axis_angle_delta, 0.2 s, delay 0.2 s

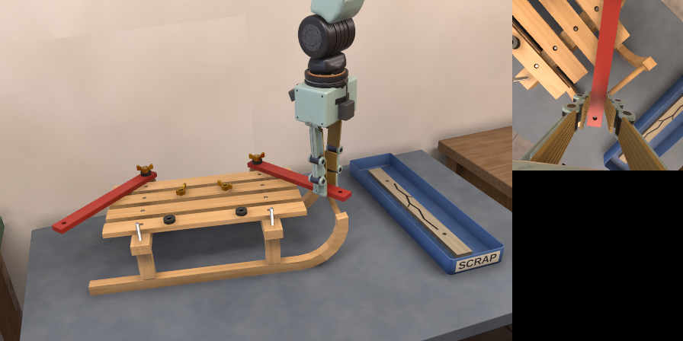R 651 42 173, 0 0 -100, 20 -98 0, 31. Base. Camera -97 773 764, 72 -52 -47, -61 -79 -5

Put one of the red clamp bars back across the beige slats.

position: 0.0 3.9 2.0; rotation: -0.07 0.48 -0.87 12.2; gripper: 0.0
base: 0.0 0.0 0.0
